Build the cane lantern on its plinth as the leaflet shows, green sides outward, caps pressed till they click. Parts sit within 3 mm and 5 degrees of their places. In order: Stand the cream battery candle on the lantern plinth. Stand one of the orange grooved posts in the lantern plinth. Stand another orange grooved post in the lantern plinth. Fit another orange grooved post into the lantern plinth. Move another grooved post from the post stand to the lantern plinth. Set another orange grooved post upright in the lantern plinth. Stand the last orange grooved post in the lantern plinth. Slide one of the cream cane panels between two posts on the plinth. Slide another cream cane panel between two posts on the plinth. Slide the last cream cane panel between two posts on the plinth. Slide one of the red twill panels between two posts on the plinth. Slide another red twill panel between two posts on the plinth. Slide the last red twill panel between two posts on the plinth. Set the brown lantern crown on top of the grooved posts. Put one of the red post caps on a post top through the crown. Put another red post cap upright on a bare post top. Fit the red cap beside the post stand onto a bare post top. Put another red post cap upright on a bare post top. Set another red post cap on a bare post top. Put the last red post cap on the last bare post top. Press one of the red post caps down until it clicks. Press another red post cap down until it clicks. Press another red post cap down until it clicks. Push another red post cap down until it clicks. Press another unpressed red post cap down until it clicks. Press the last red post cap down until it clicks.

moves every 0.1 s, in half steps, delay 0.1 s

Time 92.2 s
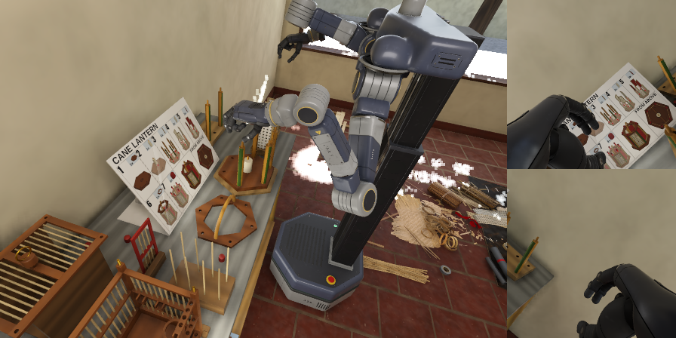C541 R541604576467594506407467516033t515523624i524571625m506571625r490541566l479539560e549544509 L496602406468593519581537454031t515477624i524430625m506430626r490460566l478461560e579625375

R403522446496536486500e555558303
R405522449496542486500e571564329
R408520452495544487500e572554372
R417518457495542487500e560538411
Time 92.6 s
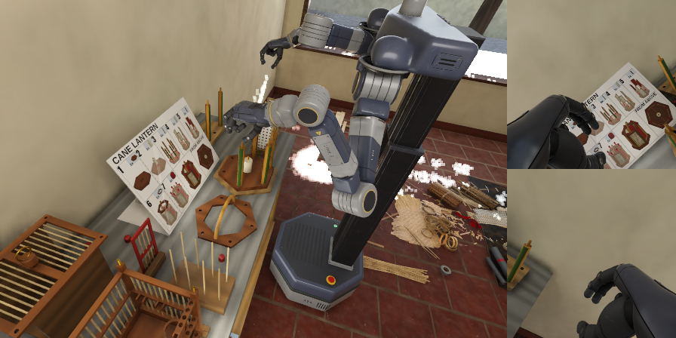C541 R521609564480597509412478542033t515523624i524571625m506571625r490541566l479539560e561555476 L496602405468593519581537454031t515477624i524430625m506430626r490460566l478461560e579625375

R423516463495540489500e543516447
R426512464493538490500e525524468
R423514463492536491500e508546483
R420518460492536491500
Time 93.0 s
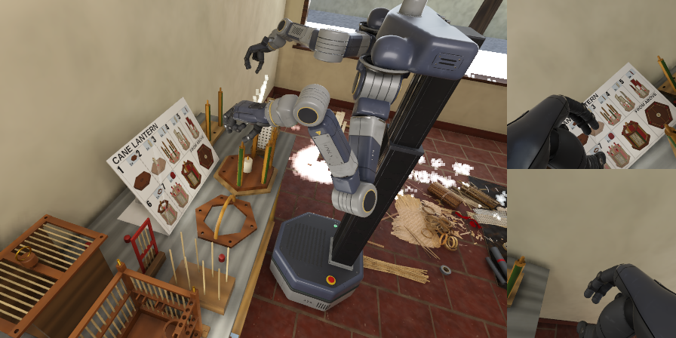C541 R506612556490599508425487564033t515523624i524571625m506571625r490541566l479539560e566557469 L496602406468593519581537454031t515477624i524430625m506430626r490460566l478461560e579625375

R415520458491536493500
R410522456491534495500
R411524453491530495500
R424522460492522497500
